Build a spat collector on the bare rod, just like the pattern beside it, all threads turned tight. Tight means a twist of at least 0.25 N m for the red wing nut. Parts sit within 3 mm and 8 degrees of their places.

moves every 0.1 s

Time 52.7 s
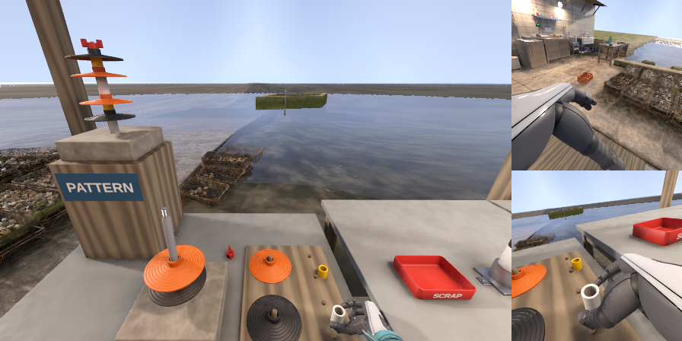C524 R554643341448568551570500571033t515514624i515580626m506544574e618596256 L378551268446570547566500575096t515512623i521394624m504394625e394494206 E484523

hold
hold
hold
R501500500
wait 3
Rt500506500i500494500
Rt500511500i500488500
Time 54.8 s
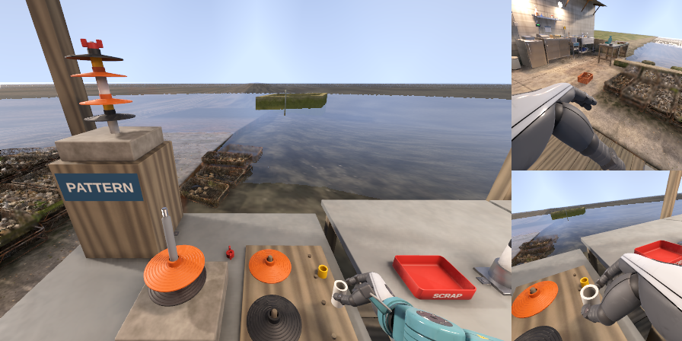C524 R551618342446568549568500573016t515524624i515565625m506544571e623583264 L378551268446570547566500575096t515512623i521394624m504394625e393494206 E484523

R469458512500492500500e485509526
R463464514500490500500
R459467515500489500500t500503500m500500499
R458468515500488500500
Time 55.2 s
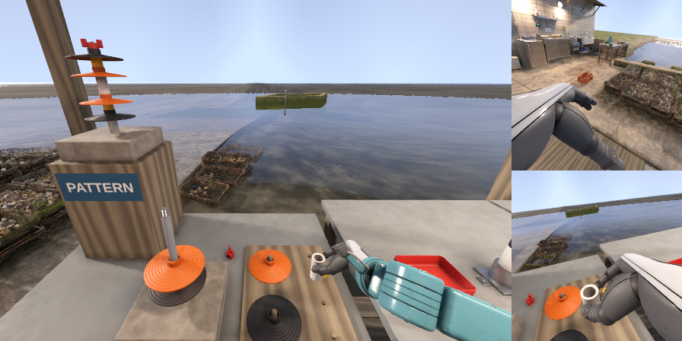C524 R536602347440569541557500582016t515524624i515565625m506544571e614589277 L378551268446570547566500575096t515512623i521394624m504394625e394494206 E484523

R458468515500488500500
R458467513500489501500
R458466511501488501500
R458466509501488500500e466491533
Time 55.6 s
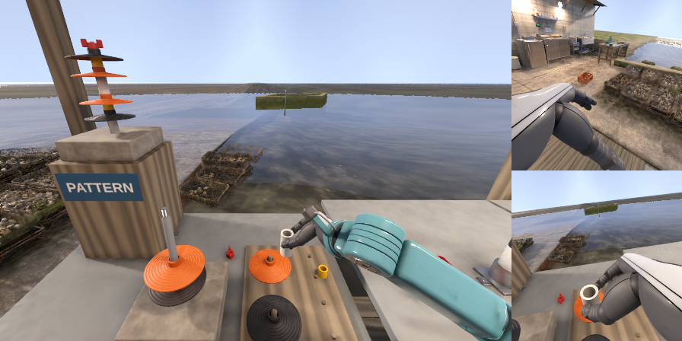C524 R518588353434569530542500591016t515524624i515565625m506544571e598591292 L378551268446570547566500575096t515512623i521394624m504394625e394494206 E484523

R459465507500488500500
R459464504500488501500
R460464502500487501500
R460464500500487500500
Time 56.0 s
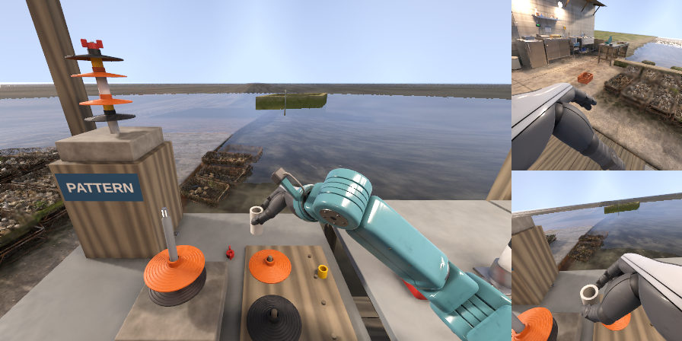C524 R500573354429569517524501597016t515524624i515565625m506544571e583585305 L378551269446570547566500575096t515512623i521394624m504394625e394494206 E484523

R460464498501487500500
R459464497501488501500
R457468498500489501500
R454473500500490500500e462476512
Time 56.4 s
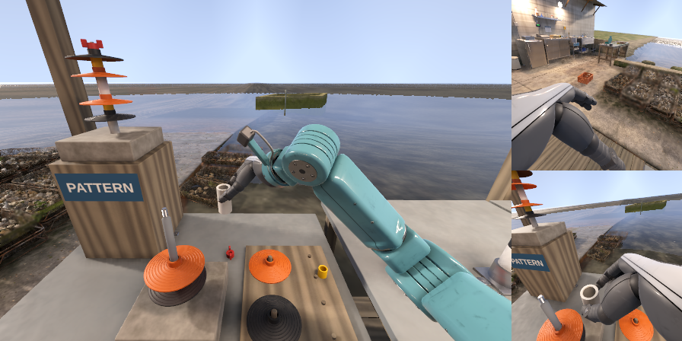C524 R481558353427569504506500600016t515524624i515565625m506544571e567576314 L378551269446570547566500576096t515512623i521394624m504394625e393494206 E484523

R450482502500492500500e461479508
R448492504500496501500e459485504
R449500506501499501500e460490500
R452504506e463491497
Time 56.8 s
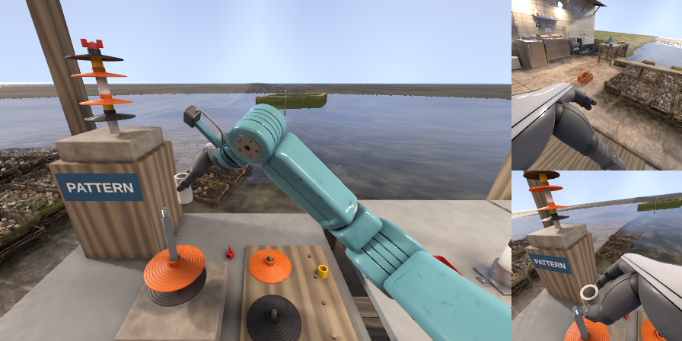C524 R460553354427569499498500600016t515524624i515565625m506544571e550568316 L378551268446570547566500575096t515512623i521394624m504394625e394494206 E484523

R462506505
R478510503500500501500
R492510502
hold
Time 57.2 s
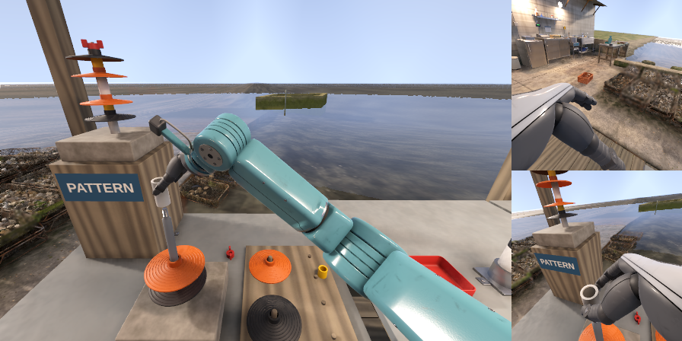C524 R449557356427569498498500600016t515524624i515565625m506544571e541567314 L378551269446570547566500575096t515512623i521394624m504394625e394494206 E484523

hold
hold
R500506501
R500512502
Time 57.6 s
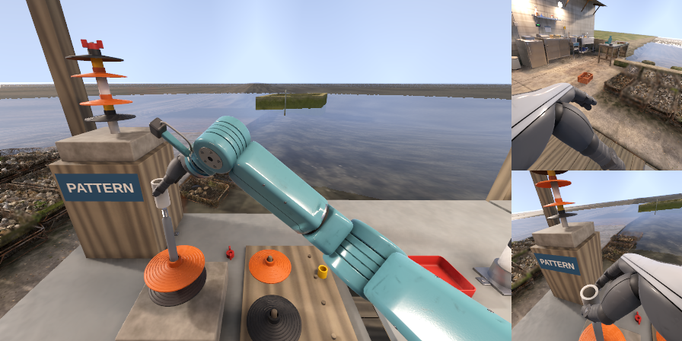C524 R448558356427568499498500600016t515524624i515565625m506544571e542568314 L378551269446570547566500575096t515512623i521394624m504394625e393494206 E484523

R500517501
R500519500
R500522500
R500523500
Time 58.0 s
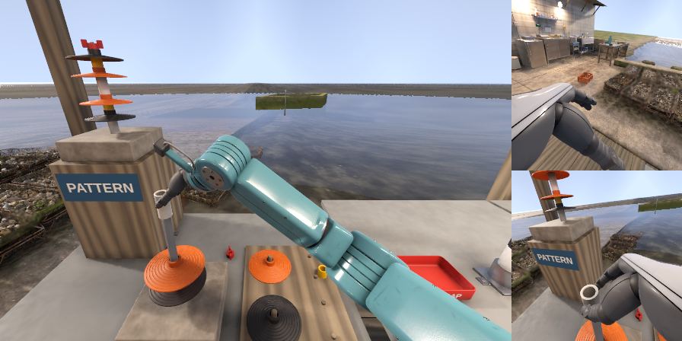C524 R448566356427568499498500600016t515524624i515565625m506544571e543574313 L378551269446570547566500575096t515512623i521394624m504394625e393494206 E484523

R500529500
R501536500
R501543500e509523493
R500547500e509523492
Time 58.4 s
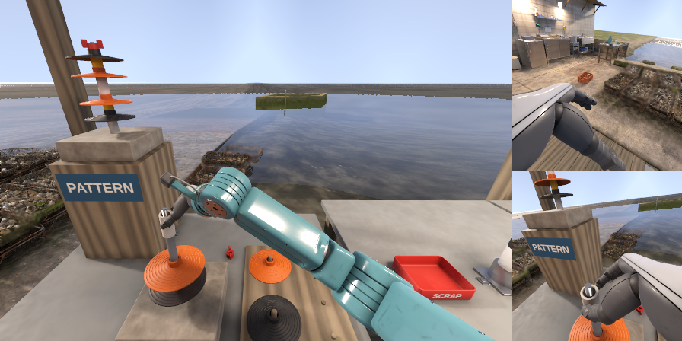C524 R449581356427568499498500600016t515524624i515565625m506544571e546582311 L378551269446570547566500575096t515512623i521394624m504394625e393494206 E484523

R500542500e507521492
R500533500e505516492
R500523500e503511494
R500514499
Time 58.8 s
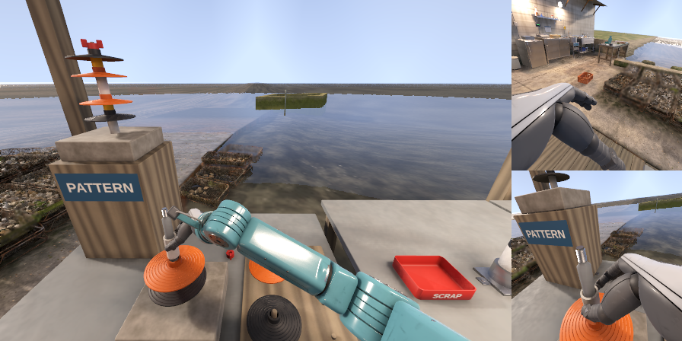C524 R449596356427568499498500600016t515524624i515565625m506544571e548590307 L378551269446570547566500575096t515512623i521394624m504394625e393494206 E484523

R500507500
hold
hold
Rt500502500i500498500
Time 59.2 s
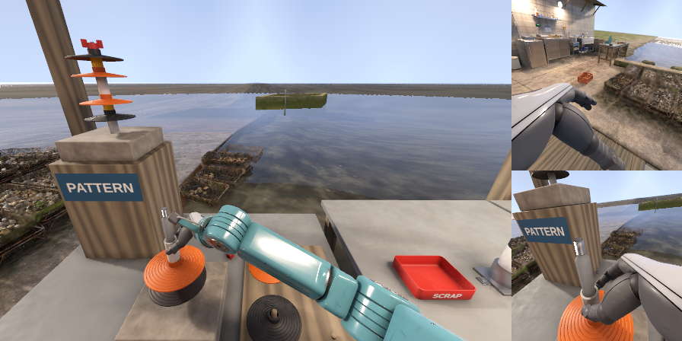C524 R449597356427568499498500600015t515524624i515565625m506544571e549591307 L378551269446570547566500575096t515512623i521394624m504394625e393494206 E484523

R502499500t500501500i500499500
R507497500t500499500i500501500
R513494501i500501500
R525493503500502500500t500497500i500502500
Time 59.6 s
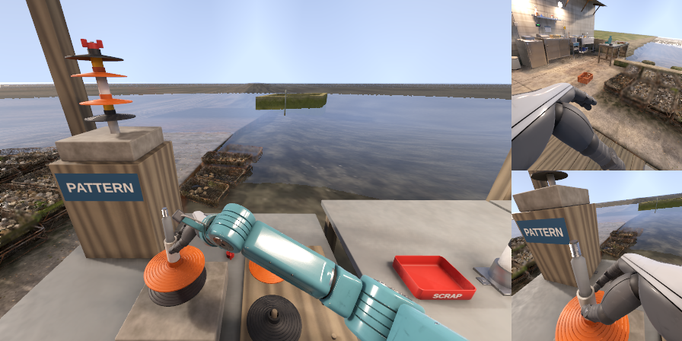C524 R452596356427568499498500600016t515523624i515566625m506544571e551591307 L378551269446570547566500575096t515512623i521394624m504394625e394494206 E484523

R536495505500505500500t500493500i500509500m500500502
R542505510500510501500t500488500i500514500
R543517514500514502500i500513500m500500502e531513491
R542524517501516502500t500495500m500500502
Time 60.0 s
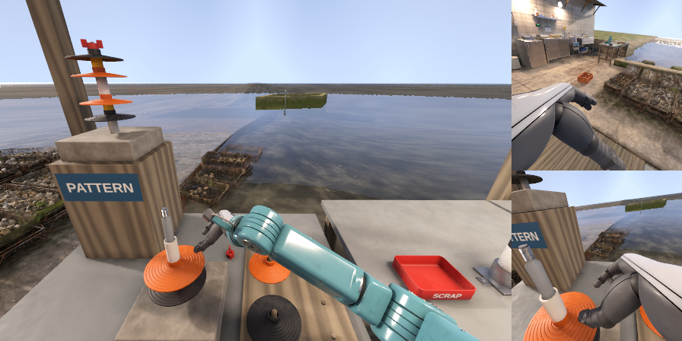C524 R468598361426567509512500599033t515513624i515579626m506544572e563594305 L378551268446570547566500575096t515512623i521394624m504394625e393494206 E484523

R540527517501517502500
R539528517501518502500
R539528518501518502500
R539529518501517502500e514513485
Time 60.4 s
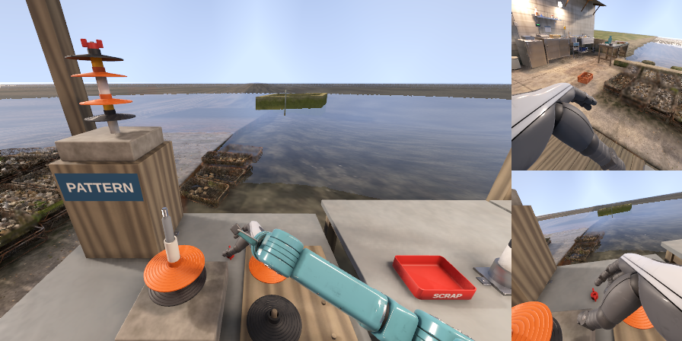C524 R486609369429564529537499593035t515512624i515581626m506544574e572602298 L378551268446570547566500575096t515512623i521394624m504394625e394494206 E484523

R539529518501518502500e512511486
R539528518501518502500
R538528518501517501500
R538530518500515501500
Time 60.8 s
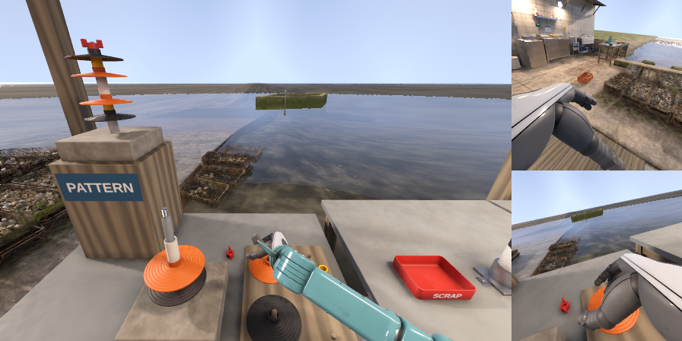C524 R503622377437562547559499580035t515512624i515581626m506544574e576607292 L378551268446570547566500575096t515512623i521394624m504394625e393494206 E484523

R536532517500512501500e506506490
R532532515501508501500e507504493
R528530513501505500500e507503494
R520523510500502500500
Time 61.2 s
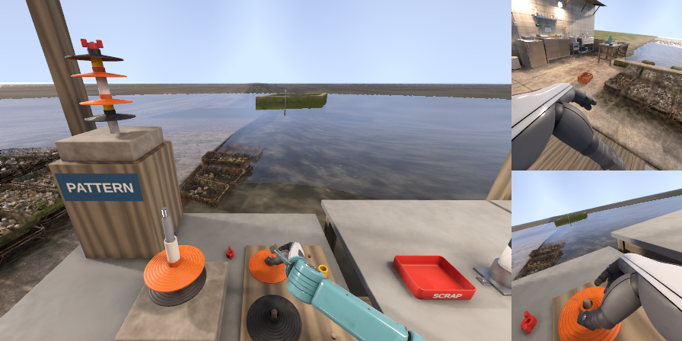C524 R517635384443561555569500572035t515512624i515581626m506544574e579609288 L378551268446570547566500575096t515512623i521394624m504394625e393494206 E484523

R512514506
R505507502
hold
hold
hold
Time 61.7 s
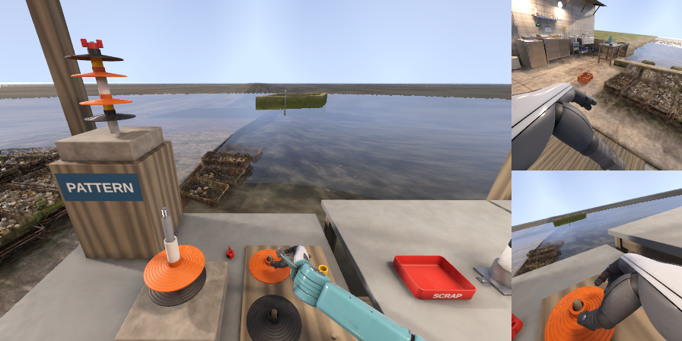C524 R520639386443561555570500572035t515512624i515581626m506544574e579609287 L378551268446570547566500575096t515512623i521394624m504394625e394494206 E484523

hold
R499499500
hold
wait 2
R496504503
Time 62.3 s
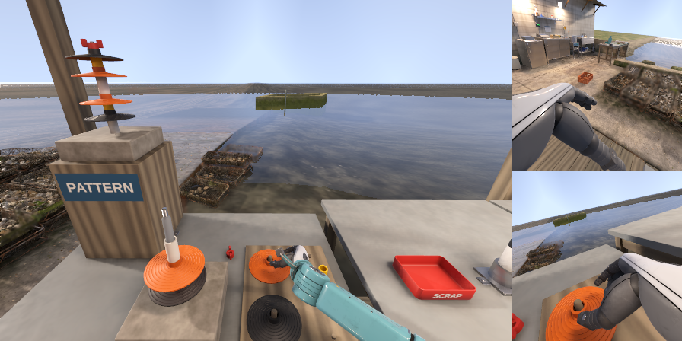C524 R520639386443561555570500572035t515512624i515581626m506544574e579609288 L378551268446570547566500575096t515512623i521394624m504394625e394494206 E484523

R492510507
R488515511
R487518513
R488516511
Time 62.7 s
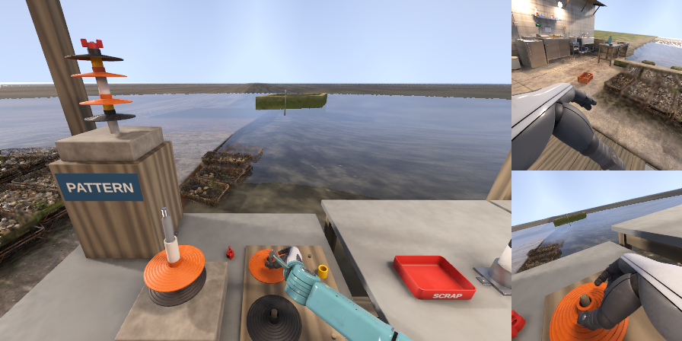C524 R516645390443561555569500572035t515512624i515581626m506544574e572610290 L378551268446570547566500575096t515512623i521394624m504394625e394494206 E484523

R491512508
hold
R499502501
hold
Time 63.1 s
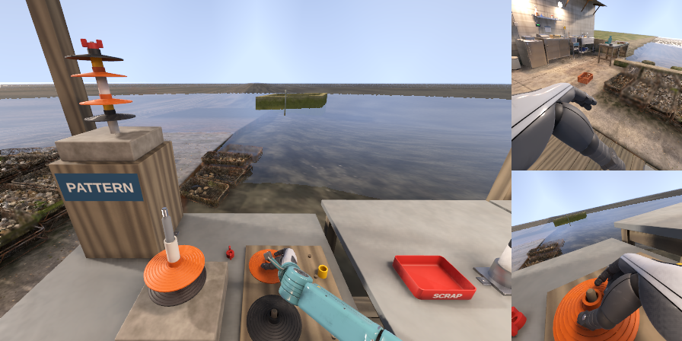C524 R513648392443561555569500572035t515512624i515581626m506544574e567610291 L378551268446570547566500575096t515512623i521394624m504394625e394494206 E484523

hold
hold
R500500500
hold
R501500501
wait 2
R500500500
hold
Rt501508500i500495500
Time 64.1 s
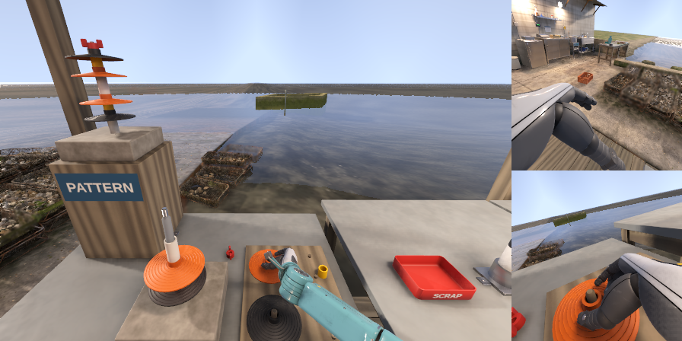C524 R514648392443561555570500572035t515512624i515581626m506544574e567610291 L378551268446570547566500575096t515512623i521394624m504394625e394494206 E484523

Rt501513500i500489500
Rt500513500i500488500
Rt500511500i500487500
Rt500501500i500497500
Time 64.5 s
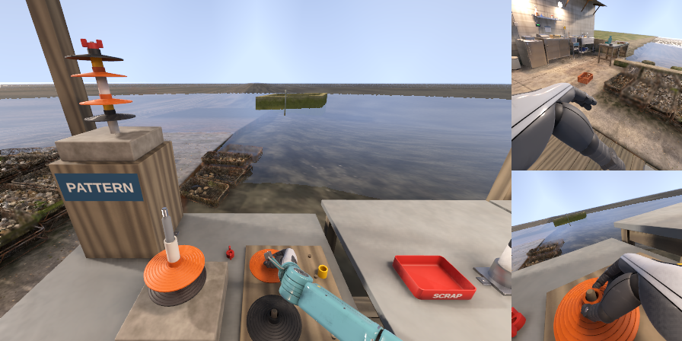C524 R514648392443561555570500572016t515525625i515569626m506544574e567610291 L378551268446570547566500575096t515512623i521394624m504394625e393494206 E484523

Rt500503499i500495499m500500499
R500497500i501495498m500500497
R500491500t500507499i500493499
R500478500m500500497e508495504
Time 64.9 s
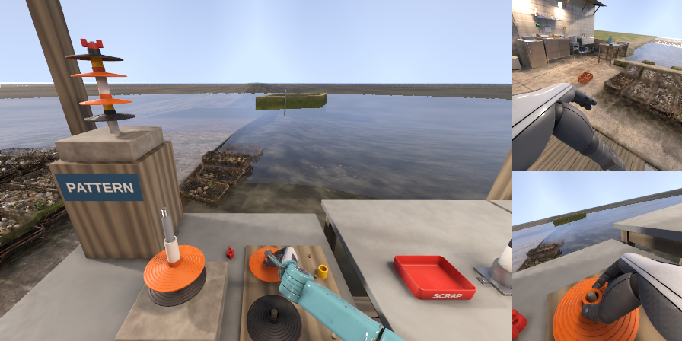C524 R514645392443561555570500572016t515524625i515568626m506544571e568609291 L378551268446570547566500575096t515512623i521394624m504394625e394494206 E484523

R500464500t501507499m500500497e512491507
R498454499t501506499m500500497e513489509
R496449498500498500500m500500497e511488510
R491448496500494500500e510486511
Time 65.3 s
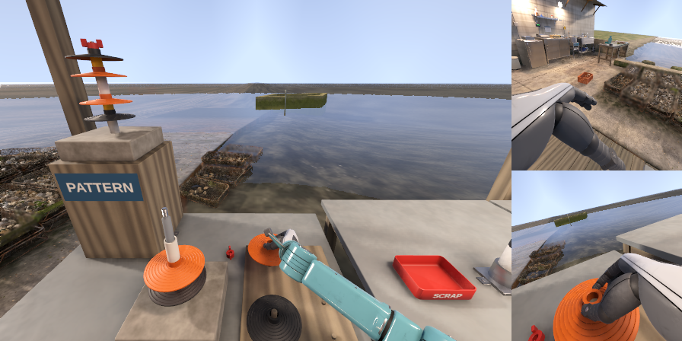C524 R512625392442561554568500573016t515525625i514568626m506544568e573605294 L378551268446570547566500575096t515512623i521394624m504394625e394494206 E484523

R486448493500491500500e510484512
R481451490500488500500e508483512
R477454488500485500500e506482512
R474455486500483500500e504481513
